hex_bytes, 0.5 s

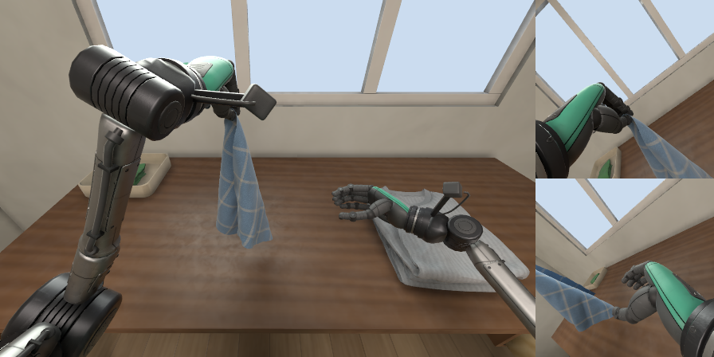R 174 357 384, -97 23 3, 2 -2 100, 52, tips 15 13 124, 21 81 125, 4 81 125, -12 81 121, -28 82 110. L -65 134 389, 10 76 64, -14 64 -75, 0, tips 15 -40 124, 23 -49 125, 5 -48 126, -13 -47 121, -28 -48 109. Base. Head 0 32. Camera 1368, 0 59 81, 100 0 0

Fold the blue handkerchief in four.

7DA7DC90A8548A282B74D800800800800800800800800800800800800800800800800800800800800800FFF800800800800800800800800800800800800800800800800800800800800
